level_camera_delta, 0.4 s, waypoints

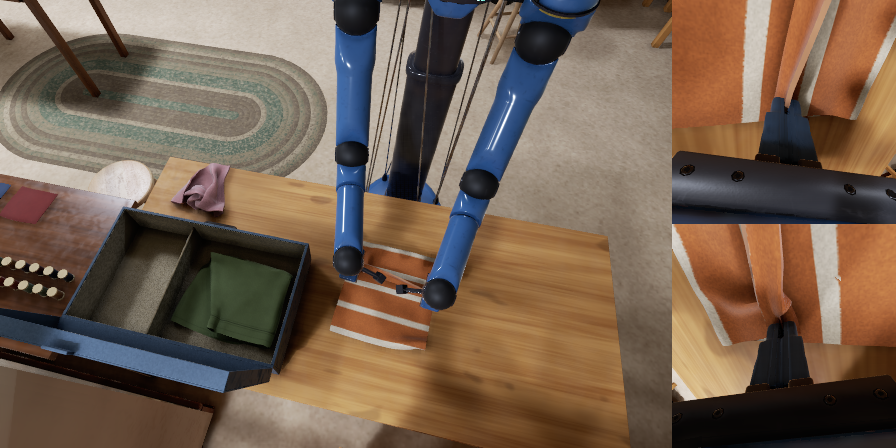R 42 1136 475, 11 94 33, -29 35 -89, 3. L 260 1135 394, 11 93 36, 28 -37 88, 3. Base. Camera 1170, -1 88 48, 100 1 0

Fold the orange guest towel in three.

R499504497503500500497 L500505496504501498498 B500500500
